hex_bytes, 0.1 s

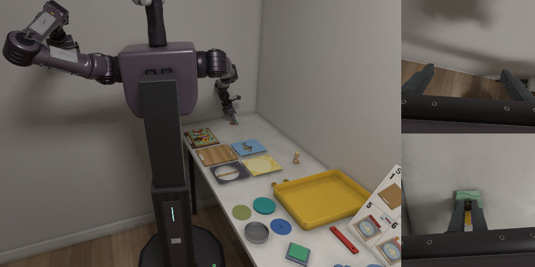R 197 822 1662, 36 93 8, 24 -1 -97, 11. L -675 290 1343, -18 83 53, 90 -8 44, 110. Base. Camera 1668, -2 48 88, 100 4 0

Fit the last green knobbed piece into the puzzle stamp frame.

808806803800800800FF6800800800800800800000800800800
